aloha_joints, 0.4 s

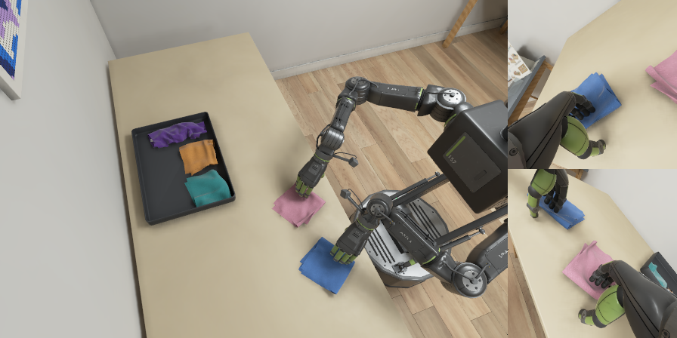R joints 77 45 -75 93 72 -63 18, 564 -168 799, -4 -1 -100, 86 51 -4, 56, tips 15 11 124, 21 82 125, 4 82 125, -12 83 122, -26 81 111. L joints 75 17 -72 88 39 -103 88, 565 71 799, -3 -3 -100, -87 -48 4, 56, tips 15 -12 124, 21 -83 125, 4 -83 125, -13 -82 122, -27 -84 109. Torso joints 260. Base. Camera 959 274 1835, -18 -49 -85, -94 34 0
[1.307, 0.304, -1.265, 1.538, 0.683, -1.792, 1.537, 0.59, 0.015, -0.012, 0.124, 0.021, -0.083, 0.125, 0.004, -0.083, 0.125, -0.013, -0.082, 0.122, -0.027, -0.084, 0.109, 1.348, 0.784, -1.310, 1.626, 1.250, -1.094, 0.306, 0.59, 0.015, 0.011, 0.124, 0.021, 0.082, 0.125, 0.004, 0.082, 0.125, -0.012, 0.083, 0.122, -0.026, 0.081, 0.111, 0.260, 0.000, 0.000, 0.000]

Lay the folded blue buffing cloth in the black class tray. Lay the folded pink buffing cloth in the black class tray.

[1.293, 0.388, -1.271, 1.661, 0.708, -1.753, 1.488, 0.58, 0.015, -0.012, 0.124, 0.021, -0.082, 0.126, 0.003, -0.082, 0.125, -0.013, -0.082, 0.122, -0.027, -0.084, 0.109, 1.341, 0.818, -1.319, 1.739, 1.142, -1.140, 0.526, 0.59, 0.015, 0.011, 0.124, 0.021, 0.083, 0.125, 0.003, 0.082, 0.125, -0.012, 0.083, 0.122, -0.027, 0.085, 0.109, 0.260, 0.000, 0.000, 0.000]
